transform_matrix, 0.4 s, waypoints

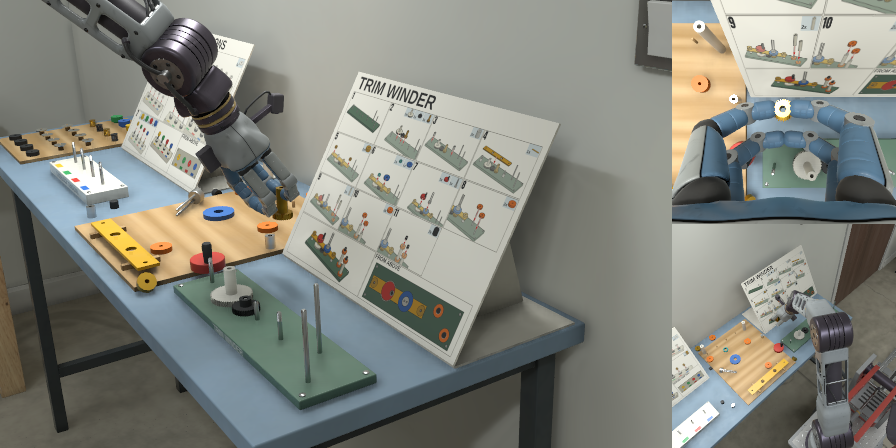R 45 -548 932, 0 -47 -88, -100 -2 2, 10, tips 18 -14 131, 18 12 131, -18 6 128, -18 -6 128. Base. Camera -1006 -37 1335, 81 -47 -35, -51 -86 -4
matrix: 0.028 -1.000 -0.003 0.045 -0.883 -0.023 -0.470 -0.548 0.469 0.015 -0.883 0.932; gripper: 0.010; thumb: 0.018 -0.014 0.131; index: 0.018 0.012 0.131; middle: -0.018 0.006 0.128; ring: -0.018 -0.006 0.128
base: 0.000 0.000 0.000

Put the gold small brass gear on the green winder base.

matrix: 0.013 -1.000 -0.017 -0.078 -0.880 -0.004 -0.475 -0.468 0.475 0.021 -0.880 0.909; gripper: 0.000; thumb: 0.018 -0.008 0.127; index: 0.018 0.003 0.126; middle: -0.018 0.003 0.126; ring: -0.018 -0.004 0.127
